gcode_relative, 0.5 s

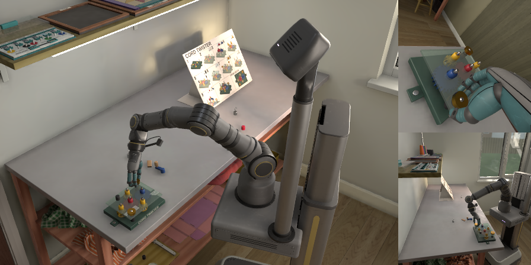R 493 87 61, 0 0 -100, -2 100 0, 30, tips 13 17 105, 20 60 105, 5 59 106. Base. Camera -91 1171 1110, 25 -79 -57, -95 -30 0

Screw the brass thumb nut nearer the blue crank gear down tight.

G91 G1 X-0.3 Y0.3 Z-0.2 A0.0 B0.0 C0.0 S6.3
M100 (thumb) 2.1 23.3 -7.2
M100 (index) -1.9 -13.8 -3.9
M100 (middle) 0.0 -11.9 -4.9
